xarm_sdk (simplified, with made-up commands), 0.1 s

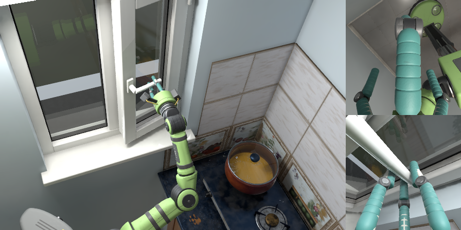R 547 -530 1594, 100 -1 -5, 5 -3 100, 25. L 404 213 1440, 0 0 -100, 0 -100 0, 102. Camera -407 -132 2694, 55 -29 -78, -38 -92 7
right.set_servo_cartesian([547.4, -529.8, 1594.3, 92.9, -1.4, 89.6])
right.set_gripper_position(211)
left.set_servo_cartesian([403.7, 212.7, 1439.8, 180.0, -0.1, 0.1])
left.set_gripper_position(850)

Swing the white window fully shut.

right.set_servo_cartesian([549.6, -527.7, 1612.3, 88.7, 5.0, 89.0])
right.set_gripper_position(3)
left.set_servo_cartesian([403.9, 213.6, 1439.4, 179.9, -0.1, 0.1])
